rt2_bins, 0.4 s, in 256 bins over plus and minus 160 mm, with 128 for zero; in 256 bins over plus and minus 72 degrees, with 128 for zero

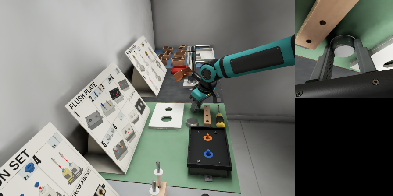R 465 -682 19, 21 -34 -92, 86 51 0, 35. Camera 772 186 552, -8 -89 -45, -98 15 -10

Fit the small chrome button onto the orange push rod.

0 130 139 148 128 128 129 255
